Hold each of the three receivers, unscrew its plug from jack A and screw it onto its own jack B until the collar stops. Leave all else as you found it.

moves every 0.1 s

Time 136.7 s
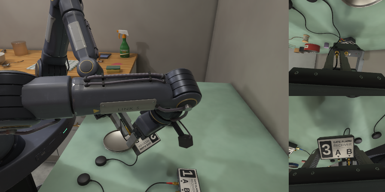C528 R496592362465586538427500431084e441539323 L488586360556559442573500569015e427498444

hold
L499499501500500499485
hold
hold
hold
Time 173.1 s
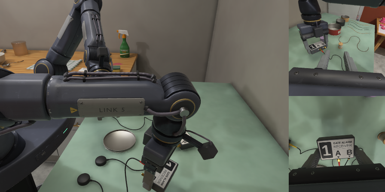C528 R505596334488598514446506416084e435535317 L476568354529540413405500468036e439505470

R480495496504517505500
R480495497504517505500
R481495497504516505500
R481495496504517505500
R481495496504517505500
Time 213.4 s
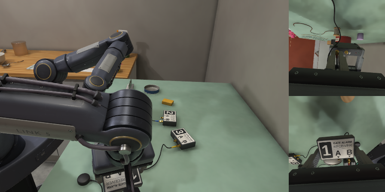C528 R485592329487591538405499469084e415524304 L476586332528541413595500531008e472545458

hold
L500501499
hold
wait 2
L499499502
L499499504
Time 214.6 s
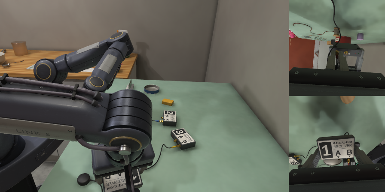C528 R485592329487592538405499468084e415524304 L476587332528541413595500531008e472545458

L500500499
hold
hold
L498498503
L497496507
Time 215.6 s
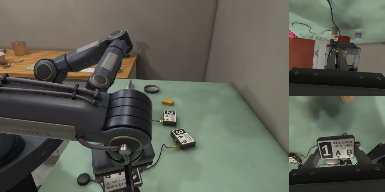C528 R485591329487591538405499469084e415524304 L478586334528541413595500531008e471543461

L501499502
hold
hold
L495500499
L492501498
L491500497
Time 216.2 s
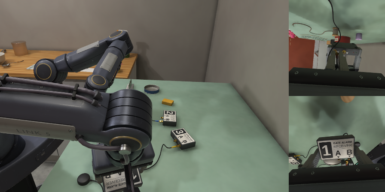C528 R485591329487591538405499469084e415524304 L477586334528541413595500531008e471544460

L494499498
L497500499
hold
L499500499
L500500498
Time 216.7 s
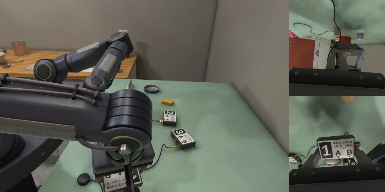C528 R485591329487591538405499469084e415524304 L476587332528541413595500531008e472545459

hold
L500500499
L499500499
L499500499
L499500500
hold
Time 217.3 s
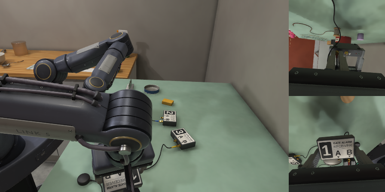C528 R485592329487591538405499468084e415524304 L476587332528541413595500531008e472545458

hold
L499500500506509481500
L499500500512518461500
L499500500515522453500
L500500500515522452500
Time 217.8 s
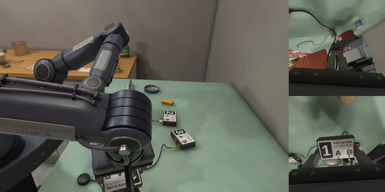C528 R485592329487592538405499468084e415524304 L476587331528541413585448503008e467535455

L500500500515522453500
L500500500515523452500
L500499500515523451500
L500499501515522451500
L500499500515522452500
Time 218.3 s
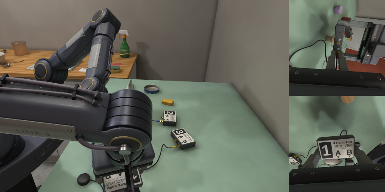C528 R485592329487592538405499468084e415524304 L476587331528541413508409460008e459523450

L500500500515522452500
L500499500515522451500
L500499500515522452500
L500499500515522453500
L500499501515522452500
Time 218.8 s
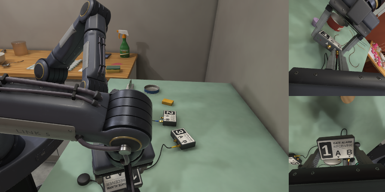C528 R485592329487592538405499468084e415524304 L476587331528541413424455454008e451515444

L500499501515522452500
L500499501515523452500
L499498501515523452500
L499498501515522452500
L499498501514522452500
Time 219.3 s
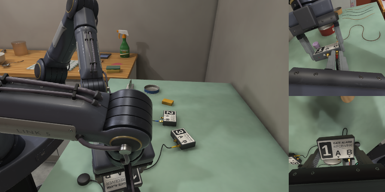C528 R484591329486591538405499468084e415524304 L476587332528541414411544492008e442509437

L499498501514522453500
L499498502514522454500
L499498502515522453500
L499499502514522453500
L498499501515522452500
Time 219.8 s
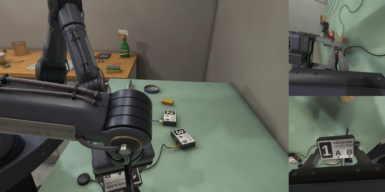C528 R484591330486591538405499469084e415524304 L476587332528541413482591537008e431505428

L499499501515522453500
L499499502513520457500
L499499502508513474500
L499499502503505490500
L499499502
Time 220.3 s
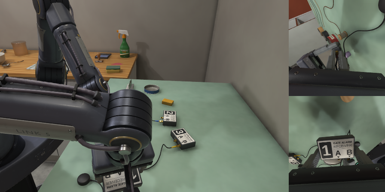C528 R484591330486591539405499469084e415524304 L476587332528541413537579549008e423504420

hold
L498499502500499501510
L498499502500499501507
hold
hold
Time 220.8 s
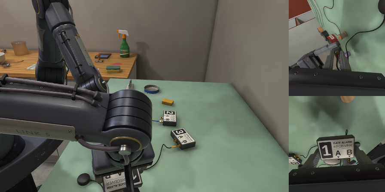C528 R485592329487591538405499469084e415524304 L476587332529541414536579550015e422504420

L500500501498498504500
L500500501493491520500
L500500501488483537500
L500499502486478546500
L499498501485478547500
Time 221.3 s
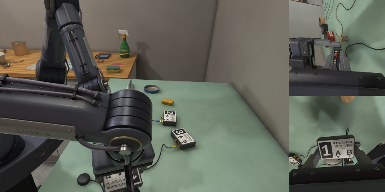C528 R485592329487591538405499469084e415524304 L476587332529541413487591539015e429504426

L498499501485478547500
L499499501486478546500
L499499501485478547500
L499499501485478547500
L499500501485478547500
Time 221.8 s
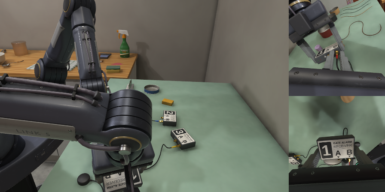C528 R485592329487591538405499469084e415524304 L476587332529541414409540489015e440508435

L499499501485478547500
L499499501485479546500
L499500501485479546500
L499500501485478547500
L499499501485478546500
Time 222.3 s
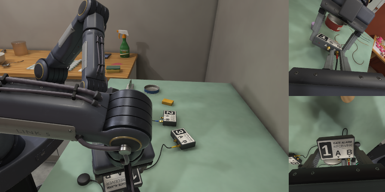C528 R485592329487591538405499469084e415524304 L476587332529541413425453453015e450514443

L499499501485478546500
L499499501485478547500
L499499500485479546500
L499499500485479546500
L499499501485478547500
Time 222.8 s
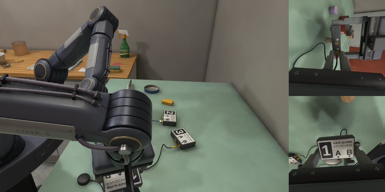C528 R485591329487591538405499469084e415524304 L476587331528541413511409461015e458521449

L499499501485478548500
L499499501485478546500
L499499501485478546500
L499499501485478547500
L500499501485478546500
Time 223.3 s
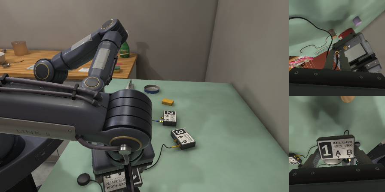C528 R485591329487591538405499469084e415524304 L476587332529541413582443500015e466532454

L500499501485479546500
L499499501486480544500
L499499501492487526500
L499499501497495509500
hold
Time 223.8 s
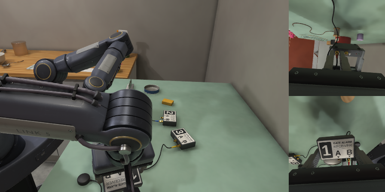C528 R485591329487591538405499469084e415524304 L476587332529541414595501532015e472544457

hold
L499500501500501499485
hold
L499499501
hold
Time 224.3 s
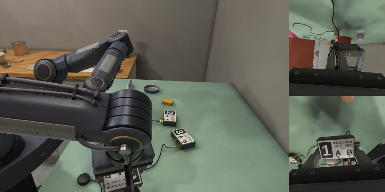C528 R485591329486591538405499469084e415524304 L476587332528541413595500531008e472545458

hold
hold
L499499501501501497500
L499499501506509481500
L499499501511517463500
L498499501514521454500
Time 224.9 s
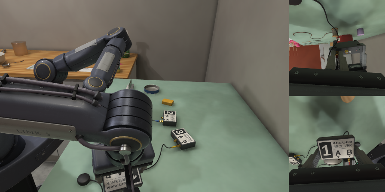C528 R485591329487591538405499469084e415524304 L476587332529541413594472518008e469539456

L499499501515522452500
L499499501515522454500
L499499501515522453500
L499499501515522453500
L499499501515522453500
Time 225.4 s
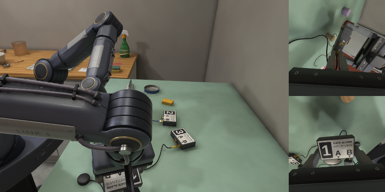C528 R485591329486591538405499469084e415524304 L476587332529541413535411470008e460524451

L499499501515522453500
L499500501515522454500
L499500501515522453500
L499499501515522453500
L499499501515522453500
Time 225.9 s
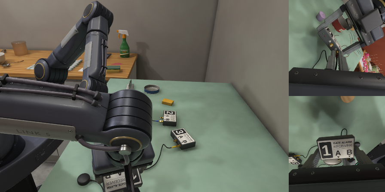C528 R485592329486591538405499469084e415524304 L476587332529541413444434450008e452516445

L499499501515522453500
L500499501515522453500
L500499501515522453500
L499499501515522453500
L499499501514522453500
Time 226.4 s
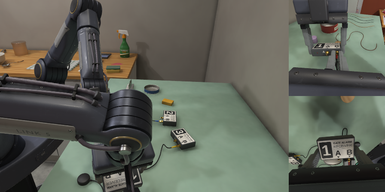C528 R485591329487591538405499469084e415524304 L476587331529541413404510473008e444510438

L499499501514522454500
L499499501515522454500
L499499501515521454500
L499499501514522454500
L499499501515522453500
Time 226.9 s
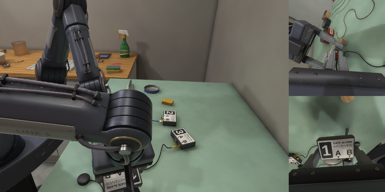C528 R484591329486591538405499469084e415524304 L476587331528541413454585526008e433505429

L500499501515522453500
L499499501515522452500
L499499501513521456500
L499499501508513473500
L499499501503505490500
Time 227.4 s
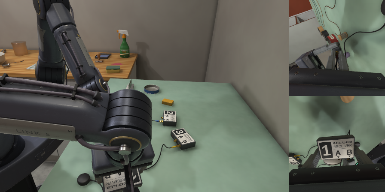C528 R484591329487591538405499469084e415524304 L476587331528541413533581549008e423504420

hold
hold
L499499501500500500510
R499499501500500499500 L499499501500500500507
hold
hold
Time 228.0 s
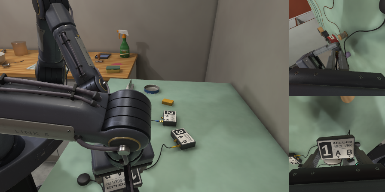C528 R484591329487591539405500469084e415524304 L476587331528541413536579549008e423504420

hold
hold
L500500502496495510500
L500500502491486529500
L499499502487479543500
